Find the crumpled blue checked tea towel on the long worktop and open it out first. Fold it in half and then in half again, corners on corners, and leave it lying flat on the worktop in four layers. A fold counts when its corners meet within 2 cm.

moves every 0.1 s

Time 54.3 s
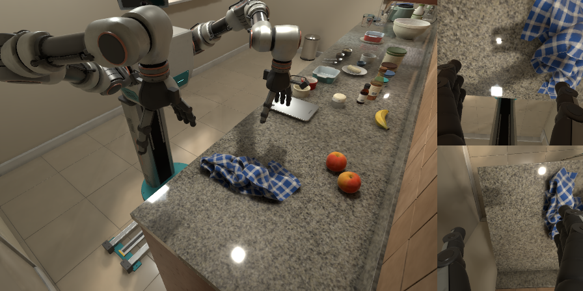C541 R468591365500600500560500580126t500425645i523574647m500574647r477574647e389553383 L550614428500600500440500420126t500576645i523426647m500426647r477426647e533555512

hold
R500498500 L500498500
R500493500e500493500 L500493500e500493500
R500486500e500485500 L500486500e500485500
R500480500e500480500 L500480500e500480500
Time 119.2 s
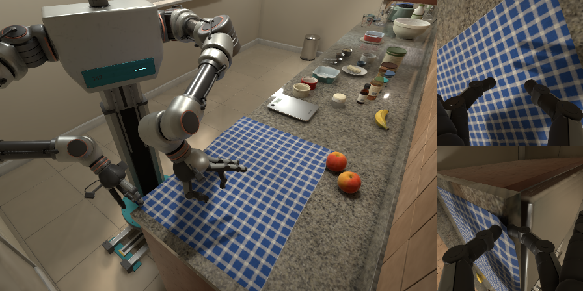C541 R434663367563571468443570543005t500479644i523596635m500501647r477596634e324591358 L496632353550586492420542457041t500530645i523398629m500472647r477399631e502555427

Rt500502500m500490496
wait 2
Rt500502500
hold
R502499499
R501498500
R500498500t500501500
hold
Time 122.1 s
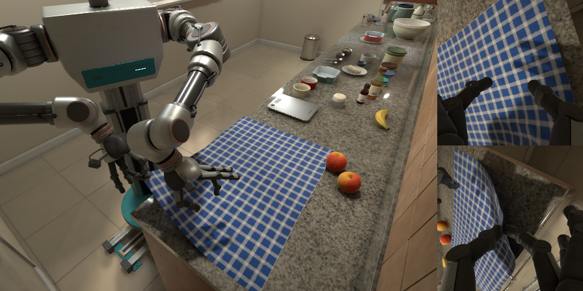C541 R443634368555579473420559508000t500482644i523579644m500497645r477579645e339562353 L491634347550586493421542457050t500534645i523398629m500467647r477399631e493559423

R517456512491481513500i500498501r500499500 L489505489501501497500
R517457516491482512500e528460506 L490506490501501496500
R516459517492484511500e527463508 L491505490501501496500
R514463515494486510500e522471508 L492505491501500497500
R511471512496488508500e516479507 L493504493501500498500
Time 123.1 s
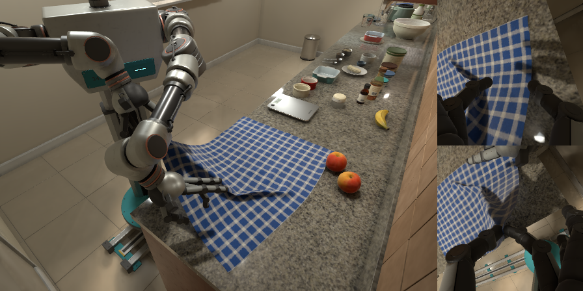C541 R455604379541588477413531461000t500482644i523577645m500497645r477577645e357538358 L484638339556583495423550460050t500534645i523398629m500467647r477399631e477567418

hold
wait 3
L499503502500499501500
L498506504501498502500
L497511506502496504500
L496516509503495506500
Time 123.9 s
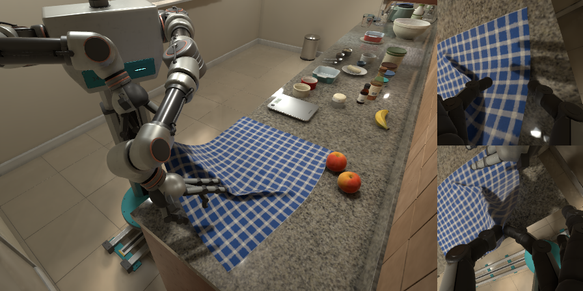C541 R455604379541588477413531461000t500482644i523577645m500497645r477577645e357538358 L483641342553585499423547457050t500534645i523398629m500467647r477399631e477568418

L495520511503494506500
L495520512503494506500
L496518511503496505500
L497516510502498503500
L498514509
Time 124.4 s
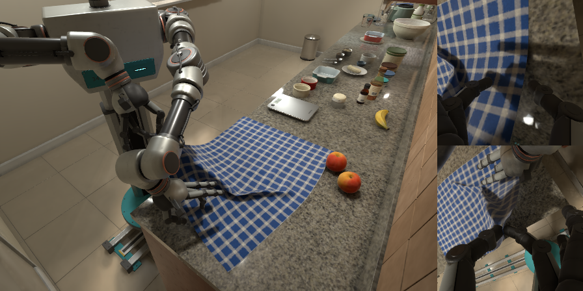C541 R455604379542588477413531461000t500482644i523577645m500497645r477577645e357538358 L481651348545589506422543454050t500534645i523398629m500467647r477399631e479574419

L498513508500499501500
L499511507
L499509506
L500506504
L500503502
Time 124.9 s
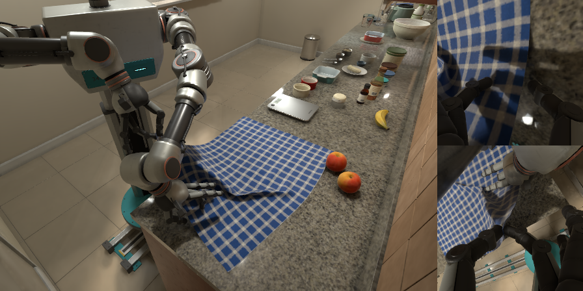C541 R455604379541588477413531461000t500482644i523577645m500497645r477577645e357538358 L480656351545589507422542453050t500534645i523398629m500467647r477399631e482576420

hold
L499501500
hold
L500500500
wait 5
Lt500495500m500505500r500498498
hold
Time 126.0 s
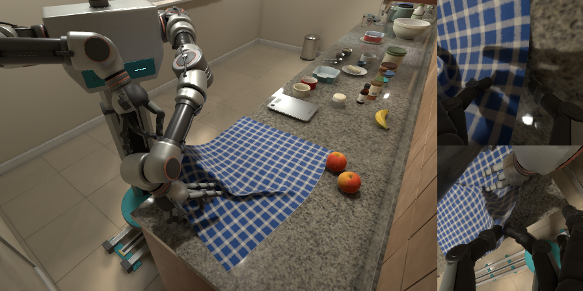C541 R455604379541588477413531461000t500482644i523577645m500497645r477577645e357538358 L480656351545589507422542453049t500534645i523398629m500468647r477399631e482576420

Lm500505500
Lt500495500m500505500
Lt500495500m500505500
Lt500495500m500505500
Lt500495500m500505500
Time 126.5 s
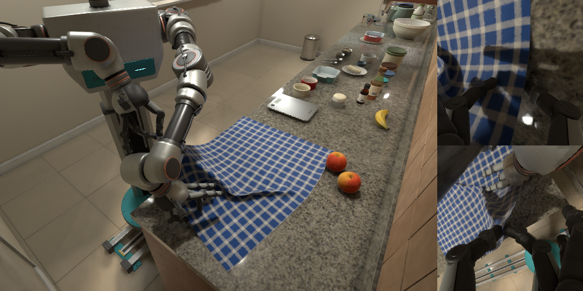C541 R455604379541588477413531461000t500482644i523577645m500497645r477577645e357538358 L480656351545589507422542453034t500527645i523398629m500475647r477400631e482576420

Lt500495500m500505500
Lt500495500m500505500
Lt500495500m500505500
Lt500495500m500505500
Lt500496500m500505500
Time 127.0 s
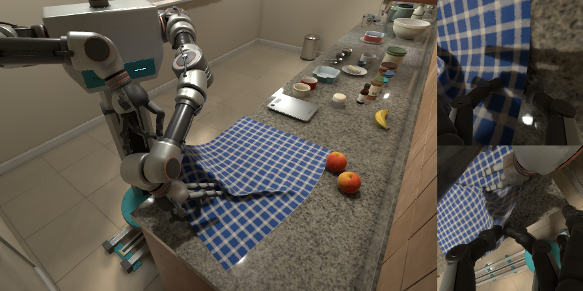C541 R455604379541588477413531461000t500482644i523577645m500497645r477577645e357538358 L480656351545589507422542453021t500521645i523398629m500482647r477400631e482576420

Lt500496500m500505500
Lt500496500m500505500
Lt500496500m500505500
Lt500496500m500505500
Lt500496500m500506500
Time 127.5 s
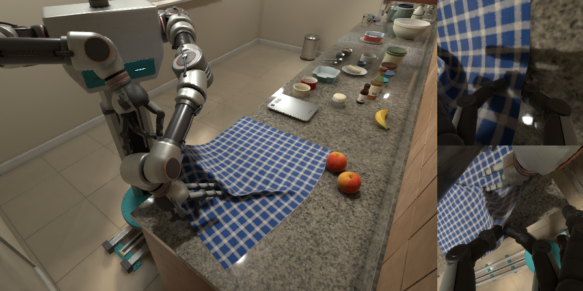C541 R455604379541588477413531461000t500482644i523577645m500497645r477577645e357538358 L480656351545589507422542453009t500515645i523398629m500489647r477400631e482576420

Lt500496500m500506500
Lt500496500m500506499
Lt500496500m500506499
Lt500496500m500506499
Lt500495500m500506500
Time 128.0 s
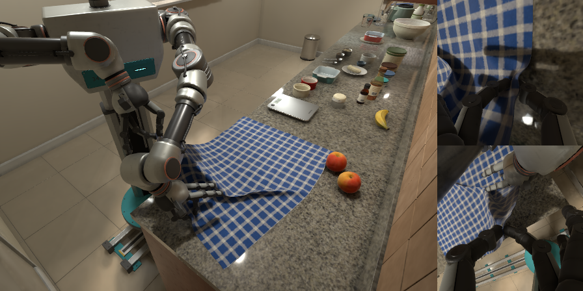C541 R455604379541588477413531461000t500482644i523577645m500497645r477577645e357538358 L480656351545589507422542453000t500511646i523398629m500494648r477400631e482576420

hold
Lt500498499m500503498
Lt500486494i500502502m500521489r500499499
Lt500474485i500503503m500538473r500502502
Lt500466477i500506505m500548458r500505504
Li500506505m500547459r500507505
Lt500468479i500506505r500507505
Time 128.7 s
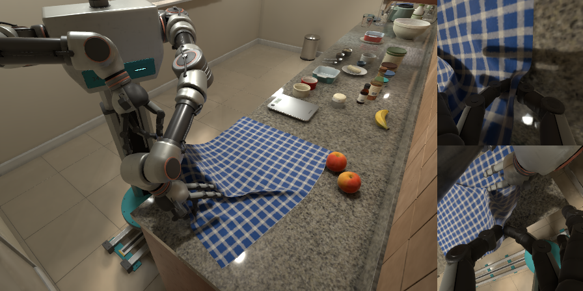C541 R455604379541588477413531461000t500482644i523577645m500497645r477577645e357538358 L480656351544589507422542453000t500508644i523403634m500497647r477406636e482576420

Li500506505m500545460r500507505
Li500507505r500507504
Li500507504r500507504
Li500507504r500506504
Li500507504r500507504
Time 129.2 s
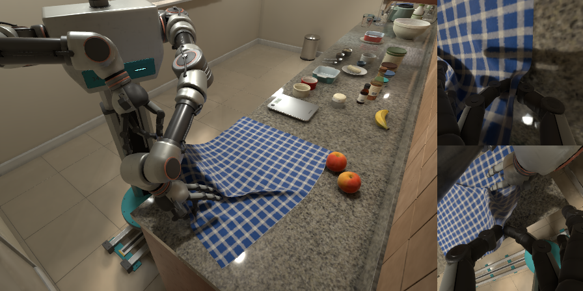C541 R455604379541588477413531461000t500482644i523577645m500497645r477577645e357538358 L480656351544589507422542453000t500508645i523413640m500497647r477414642e482576420

Li500507504
Li500507504r500502501
Li500506503r500501500
Lr500501500
Li500503501
Lr500503501
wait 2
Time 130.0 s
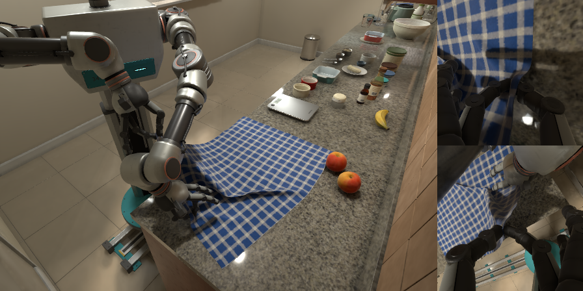C541 R455604379541588477413531461000t500482644i523577645m500497645r477577645e357538358 L480656351545589507422542453000t500508645i523422645m500497647r477421645e482576420

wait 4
L500499500
R500501501 L501496500
R501502502 L502491499
R501503503 L504486499
R502505506499498501500 L508481499499501501500
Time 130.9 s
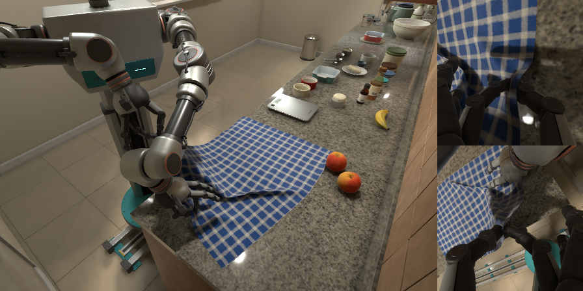C541 R455605380541588477413531460000t500482644i523577645m500497645r477577645e357538358 L482652350544589506422542453000t500508645i523422645m500497647r477422645e483574420

R504509510496494501500 L513476497497502503500
R506513514494489501500 L520472495494502505500
R506517517491485502500 L526470494491503507500
R506519518490483502500 L528470494490504508500
R506518517490483502500 L527472494491504508500
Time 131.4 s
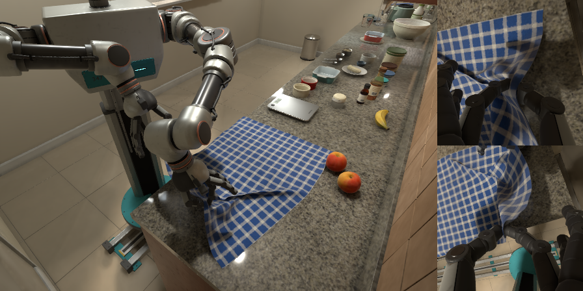C541 R458613388545586475426520436000t500482644i523577645m500497645r477577645e365539359 L494636347534594491415526453000t500508644i523422645m500497647r477422645e501563426

R505515514492486502500 L522477495492503507500
R503511510494491501500 L514485496494502505500
R501506505497495500500 L508492497497501503500
R500502502499498500500
hold
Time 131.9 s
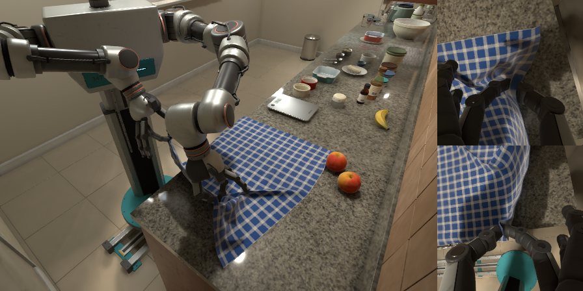C541 R460617392547585474434514426000t500482644i523577645m500497645r477577645e370540360 L499630345527595484413517454000t500508644i523422645m500497647r477422645e510559432

L500500500
hold
hold
hold
L500501500
hold
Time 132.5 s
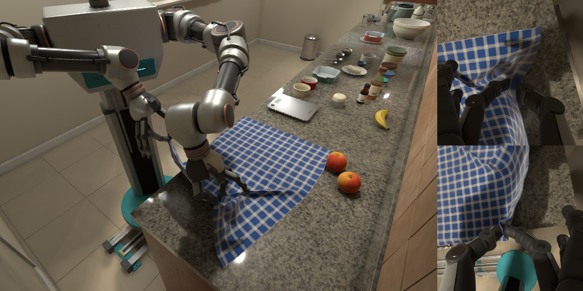C541 R460617392546585474434514426000t500482644i523577645m500497645r477577645e370540360 L499631345528595484413517454000t500508644i523422645m500497647r477422645e510559432

hold
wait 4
B499502504
B496509514
B492520530
B488531545
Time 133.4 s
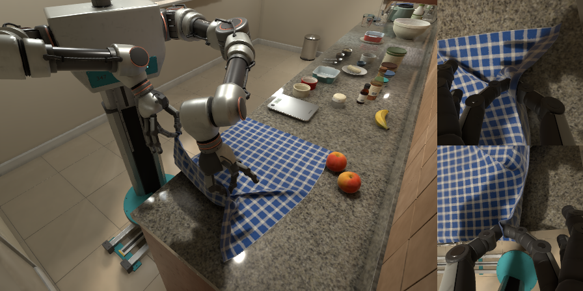C541 R465617397548585477437515424000t500482644i523577645m500497645r477577645e379540362 L507631352529595485415518450000t500508644i523422645m500497647r477422645e515559440

B485539557
B485545565
B487548568
B490547566
L498500499 B493542560
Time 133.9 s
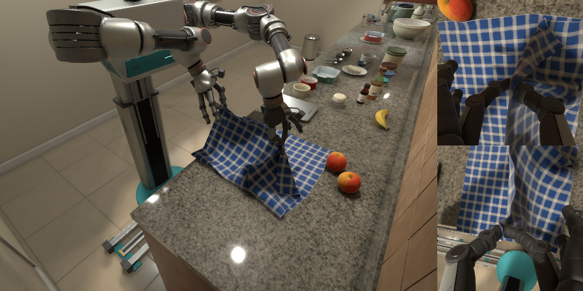C541 R507617442552585489459514410000t500482644i523577645m500497645r477577645e427540382 L559631409531595492431517430000t500508644i523422645m500497647r477422645e541559490

R499500498 B496535550
B499525537
B499514521
hold
hold
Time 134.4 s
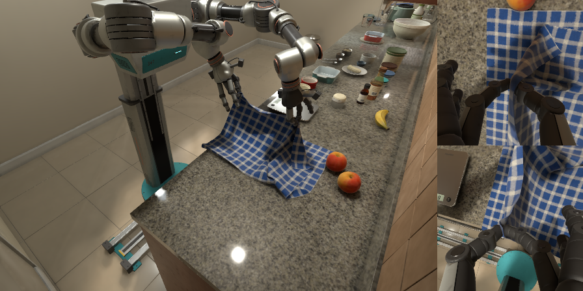C541 R520617459553585494468514406000t500482644i523577645m500497645r477577645e450540394 L574631432531595495438517424000t500508644i523422645m500497647r477422645e550559515

hold
hold
hold
hold
hold
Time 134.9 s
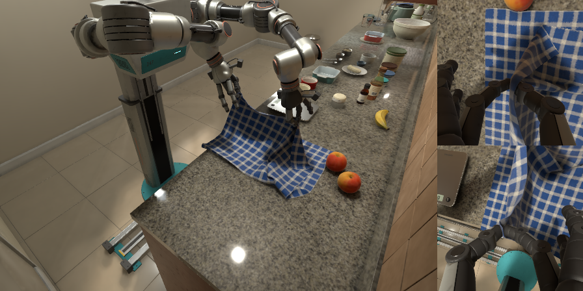C541 R520617459553585494468514406000t500482644i523577645m500497645r477577645e449540393 L574631431532595495438517424000t500508644i523422645m500497647r477422645e550559515

hold
hold
hold
hold
hold
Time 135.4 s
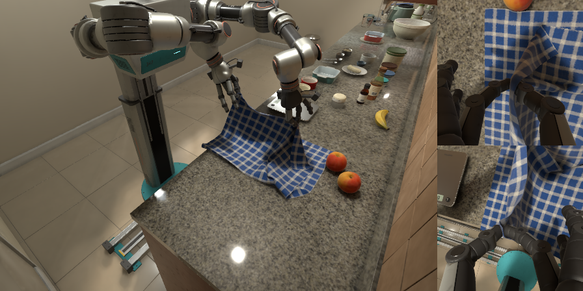C541 R519617458553585494468514406000t500482644i523577645m500497645r477577645e449540393 L574631431532595496438517424000t500508644i523422645m500497647r477422645e550559515

hold
hold
hold
hold
hold
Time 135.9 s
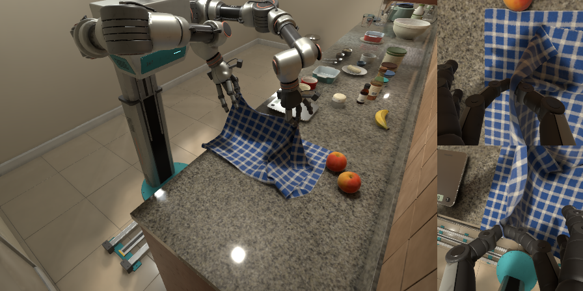C541 R519617458553585495468514406000t500482644i523577645m500497645r477577645e449540393 L574631431532595496438517424000t500508644i523422645m500497647r477422645e550559515

hold
R500501502497498499500 L501500501499500501500
R501504505494494499500 L502500503498500502500
R502507510489490498500 L503501507496501504500
R503510515484486498500 L504501509493501505500
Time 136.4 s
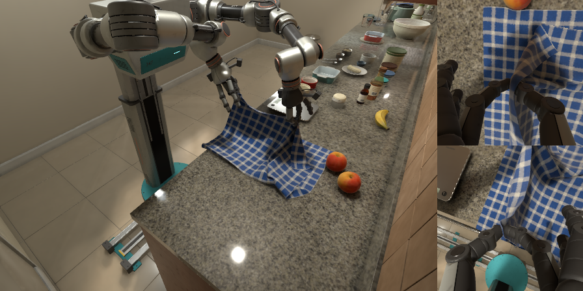C541 R520619461556583490478503402000t500482644i523577645m500497645r477577645e453539397 L574631432528596491436511424000t500508644i523422645m500497647r477422645e552560518

R503512519479482498500 L506500511491501506500
R503514521475480499500 L507500513491501507500
R504516522473480500500 L507503513491501508500
R504518522473480502500 L506506512491501508500
R505521522474479504500t500513494m500478485e528496553 L506509512492500508500
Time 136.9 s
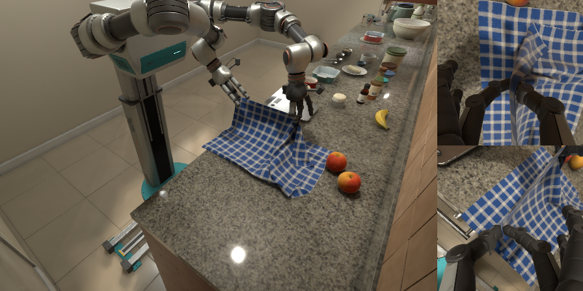C541 R522628472561575475516457411000t500482644i523577645m500497645r477577645e469535419 L577633439515596475435490425000t500508644i523422645m500496647r477422645e560564533

R506524522475479506500t500517493m500474481e525502550 L507512511493500507500
R506527522477480507500t500520491m500470477e522521536 L507515510493500507500
R506529521479481507500t500522489m500467473e519538521 L508518510494499506500
R505529518483483506500t500525487m500463468e514542510 L507519508495499505500
R504527515487486506500t500527484m500461463e510540506 L506519507495500504500
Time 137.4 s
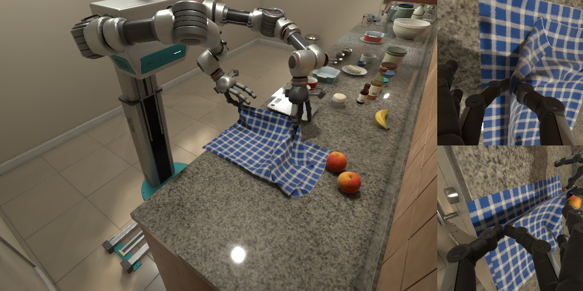C541 R526641482563571468546432442000t500484643i523577645m500497645r477577645e480547436 L580641444505594466437476426000t500508644i523422645m500496647r477422645e563573544

R503524513491490505500e507536504 L505517506496500504500
R502520511494493504500e504530501 L504514505497500503500
R500515508497495503500e502522500 L504510503497499501500
R499509505498497502500e501517499 L503506501498499501500
R498504503 L502502499
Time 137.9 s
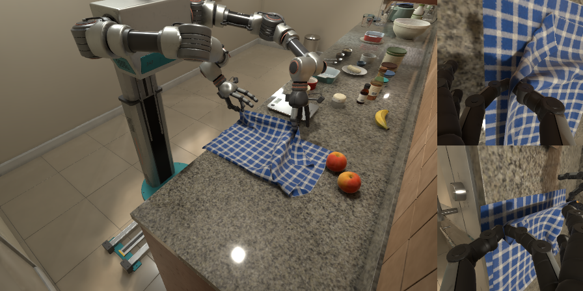C541 R529650486563570467557429458000t500484643i523577645m500497645r477577645e483562437 L581648446500592460439469427000t500508644i523422645m500496647r477422645e564579549

Rt500526485
hold
hold
hold
R498502502e499507496 L501500500
R498505504e499513496 L500501502
